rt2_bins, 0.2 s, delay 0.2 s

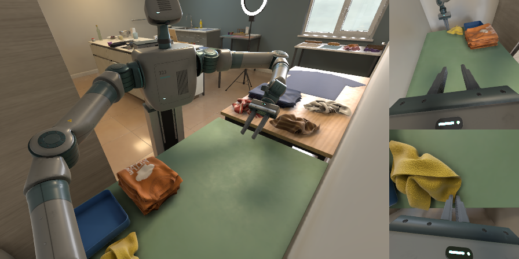R 714 -511 16, -6 -1 -100, 99 8 -7, 9. L 488 182 211, 22 -79 -57, -97 -26 -1, 44. Base. Camera 935 -346 699, -72 40 -57, 51 86 -4

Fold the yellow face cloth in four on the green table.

0 128 128 128 128 128 128 247 128 128 128 128 128 128 166 128 128 128
